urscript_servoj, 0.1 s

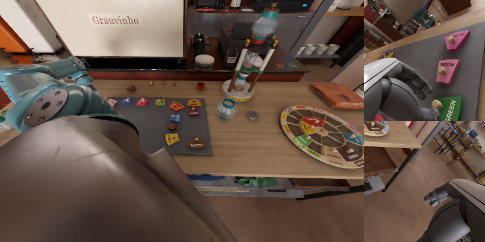R joints -6 49 49 139 56 -108 28, 328 -460 202, 0 0 -100, 94 -34 0, 96, tips 15 -12 123, 21 106 124, 4 106 125. L joints 111 114 -122 50 120 -102 -145, 64 670 54, 1 -1 -100, -18 98 -1, 26, tips 15 -26 125, 24 -67 126, 6 -67 125. Torso joints 313. Base. Head 52 52. Camera 113 59 522, 39 49 -78, 78 -62 0
servoj([-0.0993, 0.8538, 0.8575, 2.4317, 0.9712, -1.8898, 0.4815]) # right
rq_move(0) # right
set_thumb([0.015, -0.012, 0.123]) # right
set_index([0.021, 0.106, 0.124]) # right
set_middle([0.004, 0.106, 0.125]) # right
servoj([1.9456, 1.9950, -2.1305, 0.8678, 2.0880, -1.7877, -2.5272]) # left
rq_move(185) # left
set_thumb([0.015, -0.026, 0.125]) # left
set_index([0.024, -0.067, 0.126]) # left
set_middle([0.006, -0.067, 0.125]) # left
set_torso([0.313])
set_base([0.000, 0.000, 0.0000])
set_head([0.9017, 0.9006])

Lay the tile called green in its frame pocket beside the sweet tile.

servoj([1.9418, 1.9953, -2.1281, 0.8734, 2.0851, -1.7843, -2.5211]) # left
rq_move(186) # left
set_thumb([0.015, -0.027, 0.125]) # left
